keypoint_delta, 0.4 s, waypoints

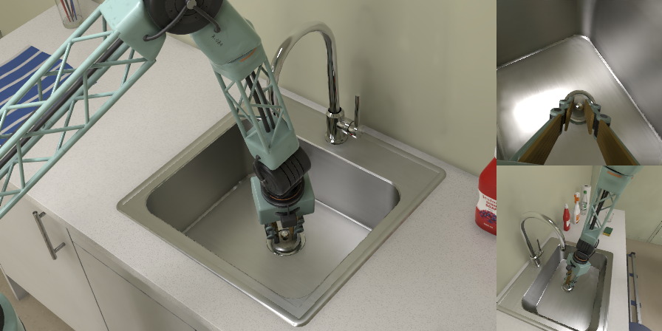R -89 1426 1262, -6 94 33, 98 0 19, 29. Camera 2201, -8 69 72, 99 12 0

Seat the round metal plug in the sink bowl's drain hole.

R501499500483499496516499503
